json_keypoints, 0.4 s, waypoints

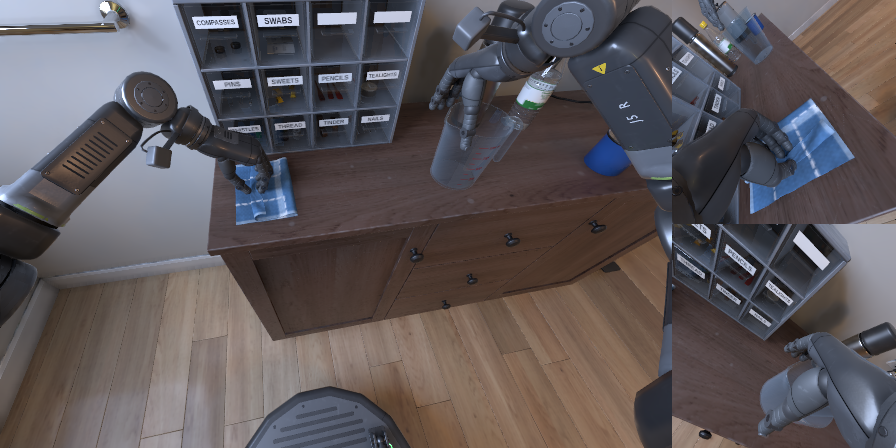R 540 -300 165, 0 0 -100, 100 0 0, 96, tips 15 -12 123, 21 106 124, 4 106 125, -13 107 122, -28 104 102. L 582 61 18, -1 -7 -100, -3 100 -7, 11, tips 16 -34 124, 21 -61 125, 4 -58 125, -12 -58 122, -28 -60 109. Camera 165 -17 439, 57 -14 -81, -19 -98 3
{"right": {"points": [540.3, -300.2, 285.3, 482.0, -300.0, 165.4, 598.0, -300.0, 165.2], "thumb": [14.9, -12.0, 123.1], "index": [21.1, 105.6, 124.2], "middle": [3.9, 106.3, 125.3], "ring": [-12.6, 106.7, 121.6], "little": [-28.2, 104.3, 102.2]}, "left": {"points": [583.1, 68.5, 138.1, 582.0, 75.9, 17.3, 582.8, 45.3, 19.3], "thumb": [15.5, -33.8, 124.5], "index": [21.1, -61.3, 125.3], "middle": [4.0, -57.8, 125.4], "ring": [-12.4, -58.3, 121.8], "little": [-27.6, -60.0, 109.2]}}

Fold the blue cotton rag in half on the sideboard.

{"right": {"points": [540.4, -299.8, 285.4, 482.2, -299.7, 165.5, 598.2, -299.7, 165.4]}, "left": {"points": [582.8, 74.7, 139.7, 582.3, 76.0, 19.3, 582.8, 56.1, 20.7], "thumb": [14.9, -42.0, 124.5], "index": [21.1, -53.1, 125.4], "middle": [4.0, -49.6, 125.5], "ring": [-12.4, -49.2, 121.9], "little": [-27.7, -51.8, 109.3]}}
